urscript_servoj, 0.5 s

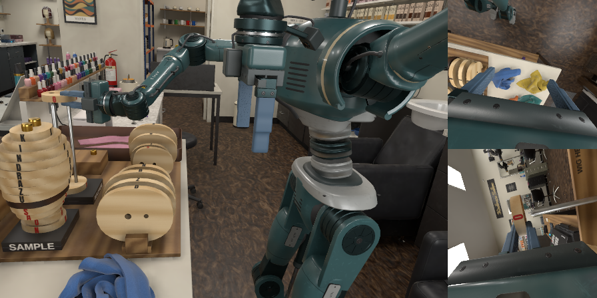R joints 91 17 -120 77 3 -80 29, 704 -160 1125, 94 -35 0, 0 1 -100, 17. L joints 10 114 8 130 -61 88 -141, 292 335 1191, 0 0 -100, 0 100 0, 110. Torso joints 496. Base. Camera 399 786 1324, -14 -93 -34, -99 13 6
servoj([1.5867, 0.2979, -2.0857, 1.3516, 0.0443, -1.3903, 0.5088]) # right
rq_move(216) # right
servoj([0.1685, 1.9846, 0.1378, 2.2706, -1.0584, 1.5373, -2.4572]) # left
rq_move(0) # left
set_torso([0.496])
set_base([0.000, 0.000, 0.0000])

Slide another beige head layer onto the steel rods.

servoj([1.5577, 0.2886, -2.0900, 1.3273, 0.0237, -1.3881, 0.5257]) # right
rq_move(255) # right
